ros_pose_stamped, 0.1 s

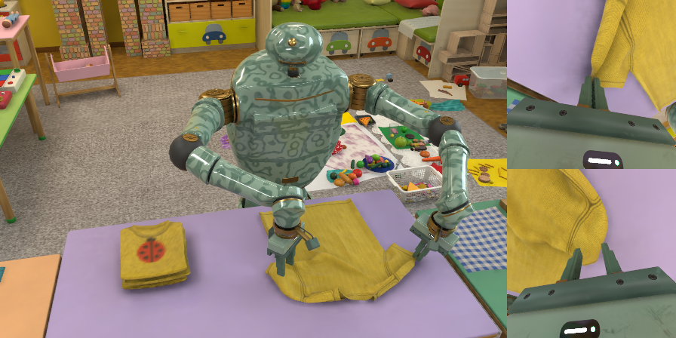R 601 -151 806, 0 1 -100, 68 -73 0, 36. L 614 236 767, -22 -15 -97, -80 -53 26, 3. Base. Camera 1423 -425 1683, -81 19 -55, 23 97 -1
right_pose: {position: {x: 0.6011, y: -0.1506, z: 0.8056}, orientation: {x: -0.930, y: -0.368, z: -0.001, w: 0.003}}
right_gripper: {position: 0.0363}
left_pose: {position: {x: 0.6143, y: 0.2363, z: 0.7670}, orientation: {x: 0.874, y: -0.469, z: -0.061, w: 0.116}}
left_gripper: {position: 0.0027}
base: {forward: 0.0000, left: 0.0000, turn_left: 0.000}

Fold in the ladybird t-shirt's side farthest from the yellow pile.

right_pose: {position: {x: 0.5925, y: -0.1604, z: 0.8032}, orientation: {x: -0.952, y: -0.306, z: -0.001, w: 0.003}}
left_pose: {position: {x: 0.6144, y: 0.2364, z: 0.7668}, orientation: {x: 0.873, y: -0.469, z: -0.061, w: 0.117}}
left_gripper: {position: 0.0000}
